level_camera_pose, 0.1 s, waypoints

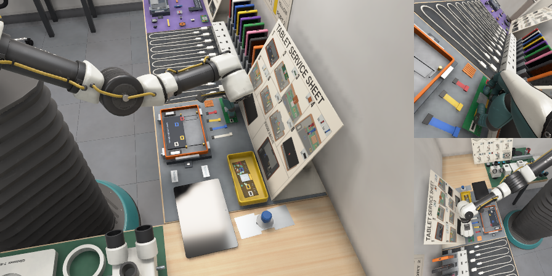R 60 775 770, 11 99 3, -18 -1 98, 10, tips 17 29 107, 18 64 107, 6 43 74, -10 40 66, -21 39 60. Base. Camera 1541, -1 77 64, 100 2 0
R515694442511599503482499598010t500500500i500500500m500500500r500500500l500500500 B500500500

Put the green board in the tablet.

R515694442511599502482499598007t500502498i500497498m500500497r500500497l501500497
